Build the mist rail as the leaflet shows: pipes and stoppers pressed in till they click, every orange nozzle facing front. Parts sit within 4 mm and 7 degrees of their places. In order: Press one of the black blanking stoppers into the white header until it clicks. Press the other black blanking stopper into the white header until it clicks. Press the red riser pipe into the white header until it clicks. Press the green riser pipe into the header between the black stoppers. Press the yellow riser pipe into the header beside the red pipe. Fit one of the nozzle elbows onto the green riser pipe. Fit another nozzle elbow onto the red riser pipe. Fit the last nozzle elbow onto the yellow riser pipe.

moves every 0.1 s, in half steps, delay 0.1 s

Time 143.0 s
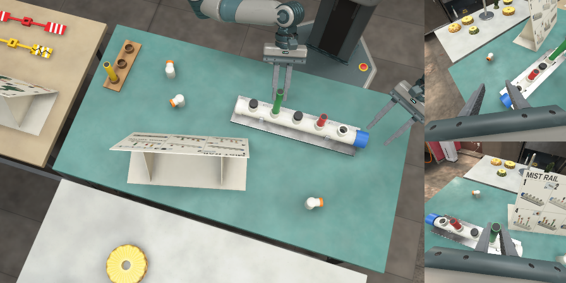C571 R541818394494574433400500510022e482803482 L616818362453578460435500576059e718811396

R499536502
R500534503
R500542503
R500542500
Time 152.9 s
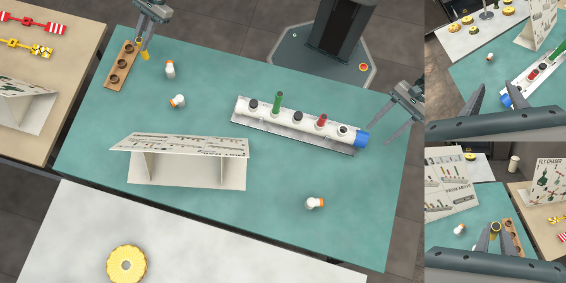C571 R428816444459576450422499563023e458799555 L615818362453579460435500576059e718811396

R638478478505478496500e498490462
R641480475505476496500
R639480473503478495500
R640484472503478495500
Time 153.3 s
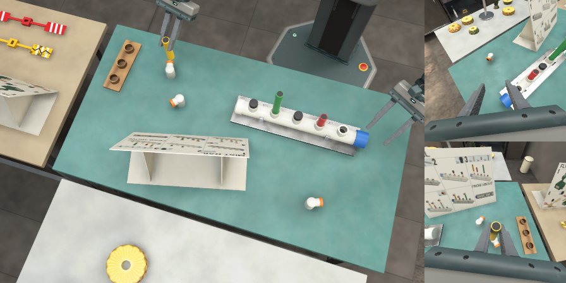C571 R451812441466578448415498552023e458798550 L615818362453579460435500576059e718811396

R638486471503478495500
R637488470502476497500
R636488467502476497500
R636488467501476498500
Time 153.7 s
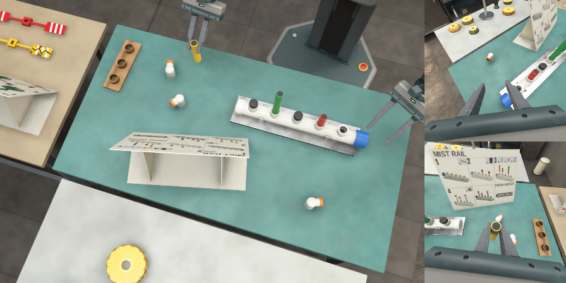C571 R475809436475580445408499540023e459797538 L615818362453579460435500576059e718811396

R636490467501478498500
R636490464500478497500e522492403
R634492463500478497500e527490404
R633494462500478497500e531492402
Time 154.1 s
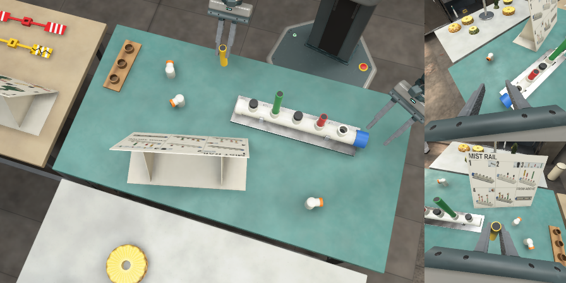C571 R499808429483580443404500527023e461796522 L615818362453578460435500576059e718811396

R634494460498478499500e532476407
R634498460498478499500e534470411
R632496459497478498500e541468411
R632498459497476498500
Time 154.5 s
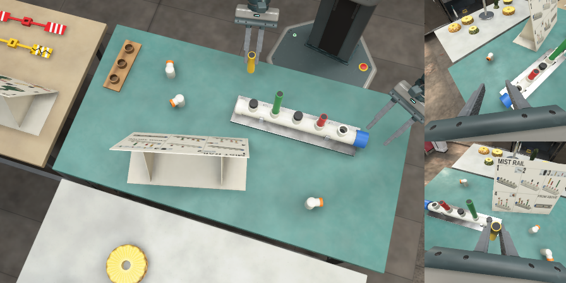C571 R522807422491580441401500515023e467792505 L616818362453579460435500576059e718811396

R630500455497476498500
R630502452496478499500
R630502452494478498500
R628504451494478498500
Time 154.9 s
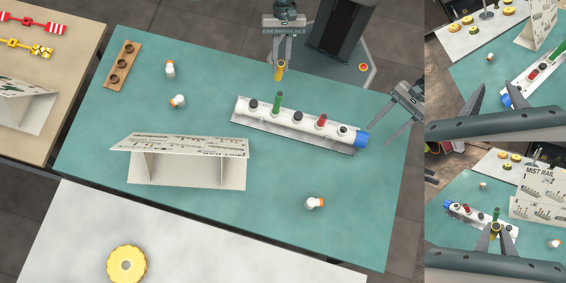C571 R545808414500580439400501501023e476790488 L616818362453578460435500576059e718811396

R626506450494478498500
R624510446493478500500
R622512442493480500500
R619516440493482500500
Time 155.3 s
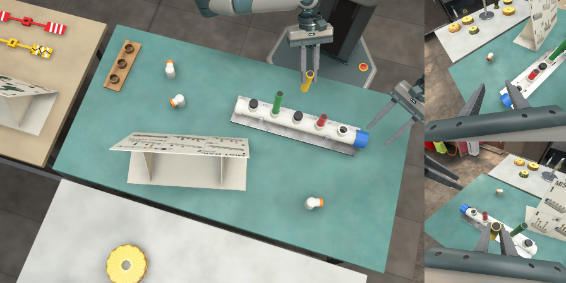C571 R567809404509578438401501488023e489791473 L616818362453578460435500576059e718811396

R617522436494484498500
R610528431494488498500
R599534426496490499500
R579540423496492499500
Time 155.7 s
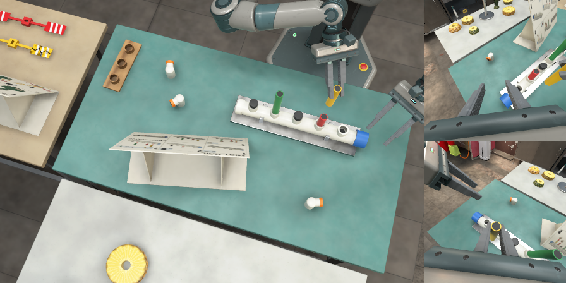C571 R588813392515576436402501478023e504793461 L616818362453578460435500576059e718811396

R556544427
R529542442
R510534458497500500500
R499518477497500500500
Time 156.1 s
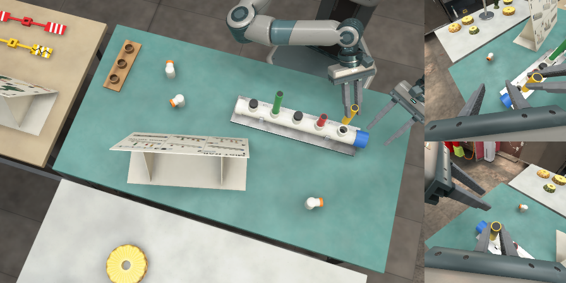C571 R600821380517575436403501475023e515798454 L616818362453578460435500576059e718811396

hold
R496500499
hold
R498498503
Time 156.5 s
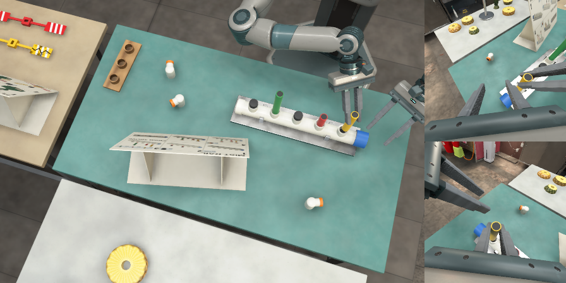C571 R600823376517574435403500474023e516800454 L616818362453578460435500576059e718811396

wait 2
R499496504
R497496505
hold
R497498505
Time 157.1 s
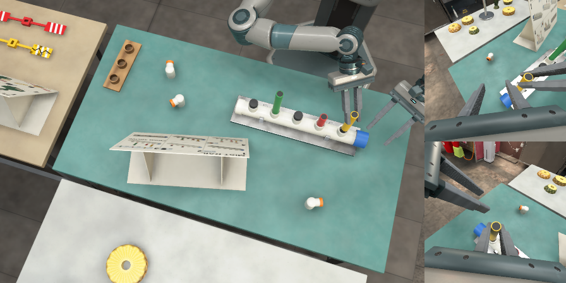C571 R600823376517574435403500475023e516800454 L616818362453578460435500576059e718811396

hold
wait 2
R499504502
R499510502
R499516502499500502500
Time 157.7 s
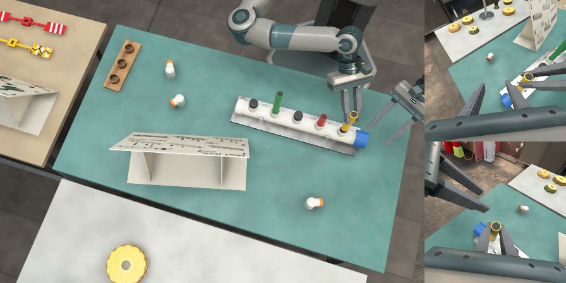C571 R600824377517574435403500475023e515800454 L616818362453578460435500576059e718811396

R499516502
R498516503
R499516504
R499518504
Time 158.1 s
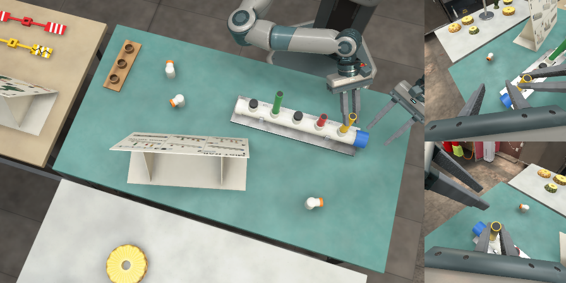C571 R600827376517574435403499475023e515802455 L616818362453578460435500576059e718811396

R500524503
R500530503
R499536502
R498536503e495520507
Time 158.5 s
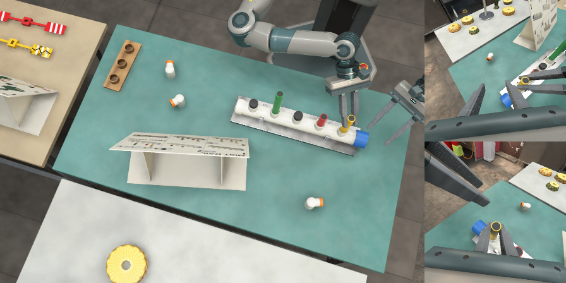C571 R600831376517574435403499475023e515805455 L616818362453578460435500576059e718811396

R498540503
R499542502
hold
R498526499
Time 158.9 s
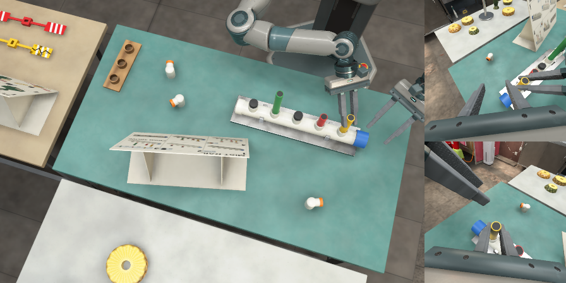C571 R600832376517572433403499474023e514806456 L616817363453578460435500576059e718811396

R499510504
R499502504
R499496504
R499494504
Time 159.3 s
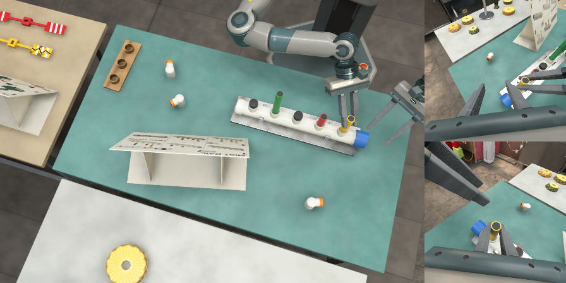C571 R600832376517573434403499474023e514805456 L616818362453579460435500576059e718811396

hold
R499494504504500501500
hold
hold
R499496504504500501524
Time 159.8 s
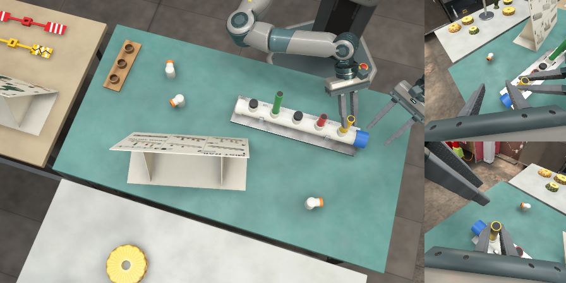C571 R600832376517573434403499474023e514805456 L616818362453578460435500576059e718811396

R499498504
hold
hold
hold
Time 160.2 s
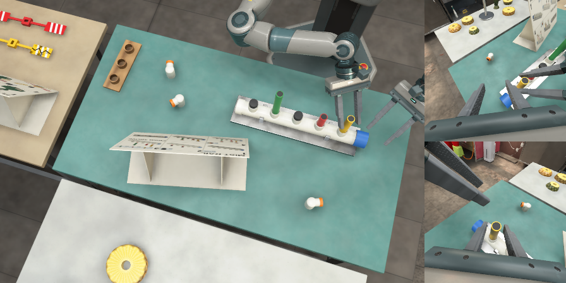C571 R600831376517574435403500474047e515805455 L616818362453578460435500576059e718810396

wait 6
R499500502
hold
hold
R499480504
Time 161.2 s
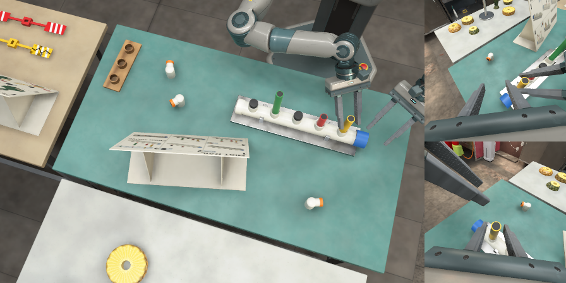C571 R600832376517574435403500474047e515805455 L616818362453578460435500576059e718811396

R498462506
R494446515
R486446530
R464444551
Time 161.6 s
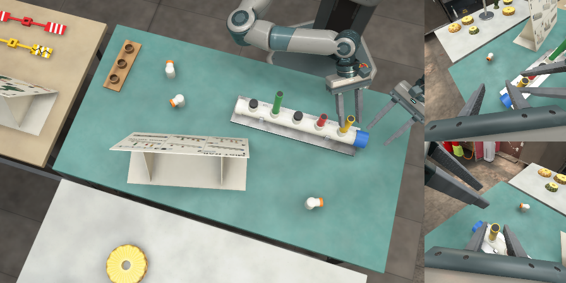C571 R599827377517574435403500474047e515802455 L616818362453578460435500576059e718811396

R441446569500502500500
R417456579
R403468581503502500503
R391482577503504500500
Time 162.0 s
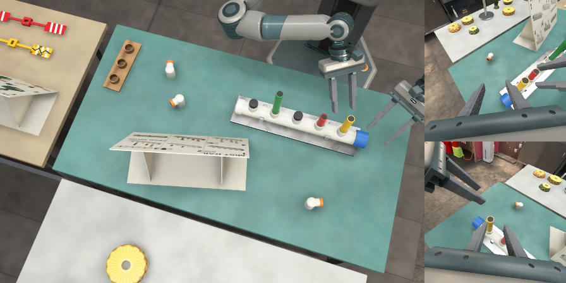C571 R591818387516574435403500475047e506797460 L616818362453578460436500576059e718811396

R386492574504504501500
R383502569504506501500e405506589
R382508566504506501500
R382514563
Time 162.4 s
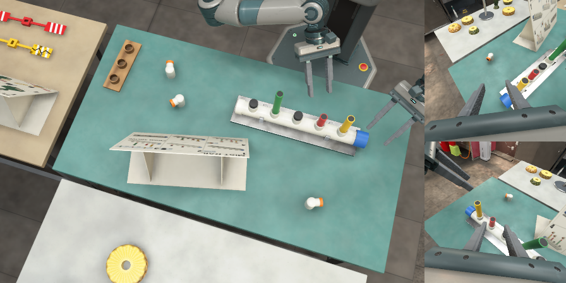C571 R572816399515575436403500477050e489797473 L616818362453578460436500576059e718811396

R381516560504506501503
R378520558
R379520556504506501500
R379524556503506500500
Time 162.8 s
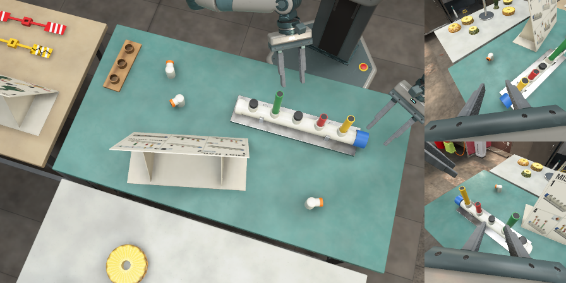C571 R551819410513576437402500481053e475800492 L616818362453578460436500576059e718811396

R379524554503506500500e444514627
R378528551503506500500e453512629
R379528549503506502504e460508626
R379530549503506502500
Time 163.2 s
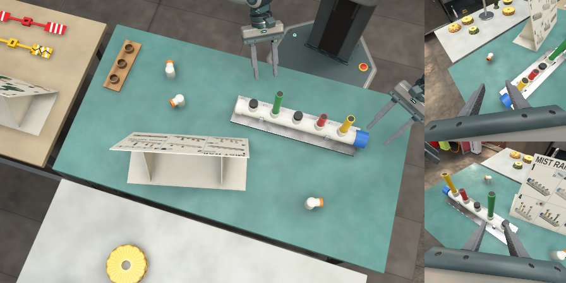C571 R530823419511577438401501484053e464803514 L616818362453578460436500576059e718811396

R379532549503506502500
R380532548503506500500
R380534548503506500500
R379534546502506501500
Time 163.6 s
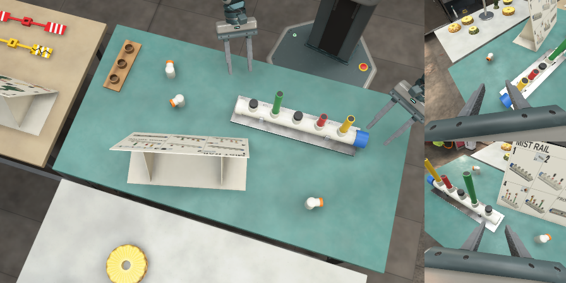C571 R509829427509579439401501487057e460804536 L615818362453578460436500576059e719810396

R380534545502506501503
R380536545503506502500
R381538543503506502500
R381538543502506501500
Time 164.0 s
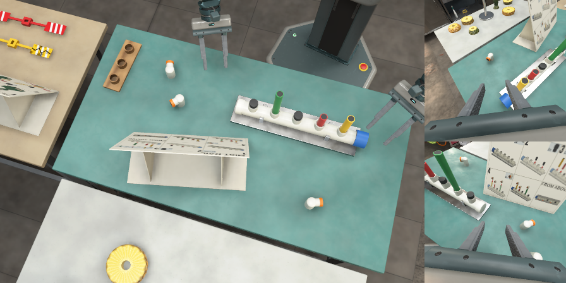C571 R487835435507579439400501490060e459804554 L615818362453578460436500576059e719810396

R379538542502506501500
R379538542
R382538542502504501503e505492541
R393536537e504492532
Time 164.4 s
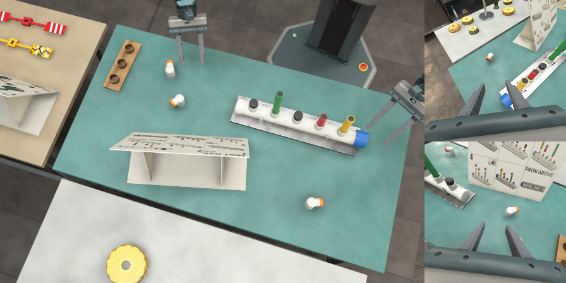C571 R466842442505580440400501493060e460803566 L615818362453578460435500576059e719810396

R405532533
R427524524
R448516517
R473510510
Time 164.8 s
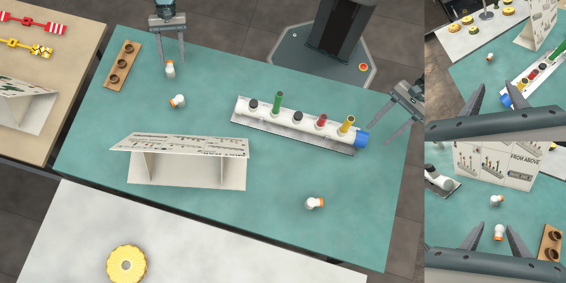C571 R449849447504580441400501494063e461802571 L615818362453578460435500576059e718811396

hold
R499498502
hold
hold
hold
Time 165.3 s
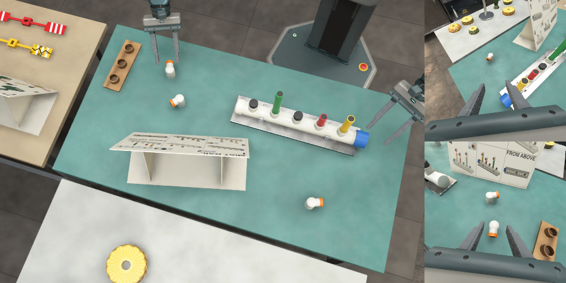C571 R445850449504580441400500494063e461802572 L615818362453578460435500576059e718811396

hold
R506496499
hold
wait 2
R503514490500502500497
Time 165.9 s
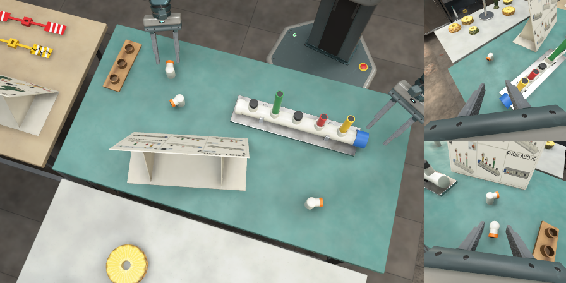C571 R445850448504580441400500494063e461802571 L615818362453578460435500576059e718811396

R504532481500502500494
R504554473
R503566475502500501500
R503562482
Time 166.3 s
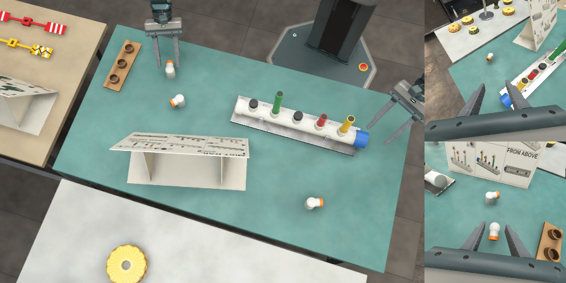C571 R446854445503581441400500495057e461805569 L615818362453578460435500576059e718811396

R504546491
R501524498
hold
hold
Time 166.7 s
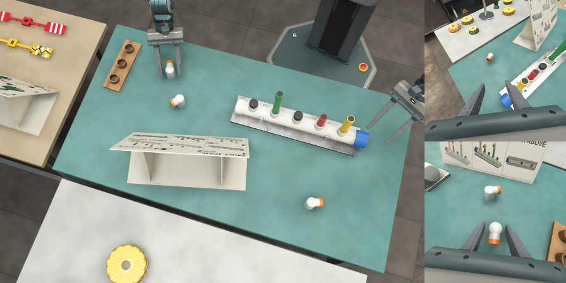C571 R446864443503581441400500495057e461808566 L615818362453579460435500576059e718811396

R502498501500500500460
R502498501500500500460
R502498501500500500465
hold
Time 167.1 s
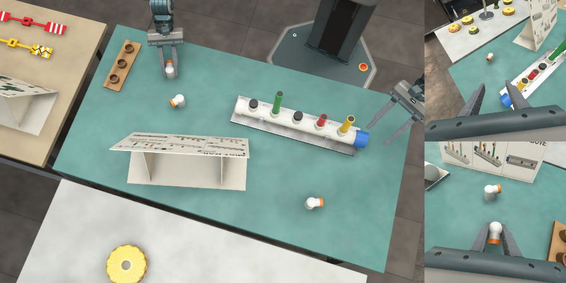C571 R446864443503581441400500495033e461809566 L615818362453578460435500576059e718811396

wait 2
R504478501
R510458497
R529432486500502500500
R553420474500504500500
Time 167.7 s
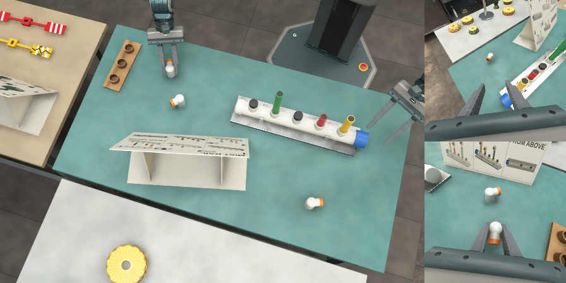C571 R447860443503581441400500495033e461808566 L615818362453579460435500576059e718811396

R575414463502506501500
R587416456502508501500
R593420455500510500500e492486438
R595424452500510500500
